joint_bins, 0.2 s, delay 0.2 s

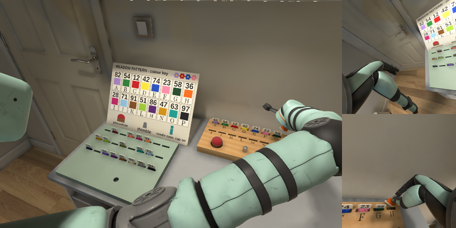R joints 61 111 -84 78 -123 26 -91, 461 -757 114, 38 -6 -92, 33 -92 19, 0, tips 13 35 104, 14 43 105, 5 38 53. L joints 149 70 -95 121 -114 103 -123, 446 123 344, 0 0 -100, -98 -19 0, 81, tips 13 10 103, 18 -89 104, 3 -90 105. Torso joints 163. Base. Camera -72 -242 639, 80 -12 -59, -18 -98 -5

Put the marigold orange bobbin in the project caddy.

130 122 127 112 172 125 64 0 128 128 128 128 128 128 128 128 128 128 128 128 128 128 128 128 255 128 128 128 128 128 128 128 128 128 128 128 128 128
